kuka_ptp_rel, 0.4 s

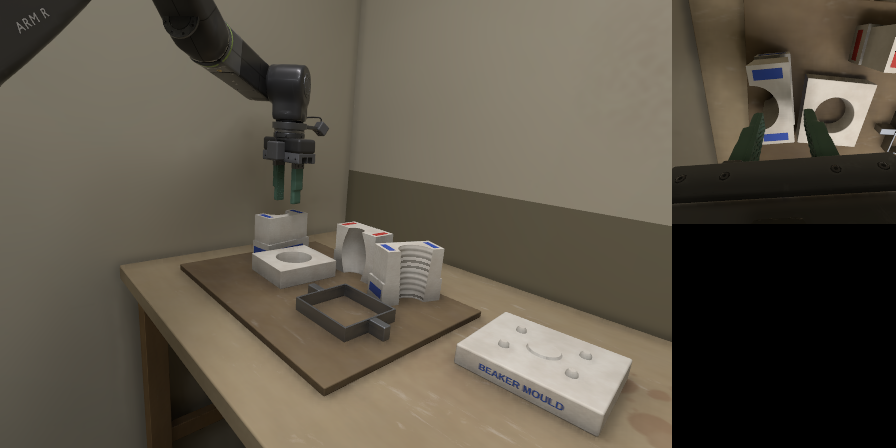R joints -32 63 37 0 80 29, 694 324 148, 0 0 -100, 5 -100 0, 41. Torso joints 488. Base. Camera 189 -298 289, 71 66 -24, 69 -72 7

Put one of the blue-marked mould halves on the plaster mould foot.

PTP_REL {A1 0.00, A2 0.97, A3 0.57, A4 0.00, A5 -1.53, A6 0.00}
